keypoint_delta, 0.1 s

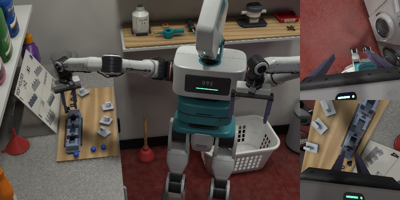R -416 1217 1534, 0 100 0, -92 0 -39, 40. L 394 1030 1220, 0 100 0, -98 0 19, 128. Base. Camera 1312, -1 61 79, 100 1 0

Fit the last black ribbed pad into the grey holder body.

R488498522497500508505500492 L500500500 B500500500
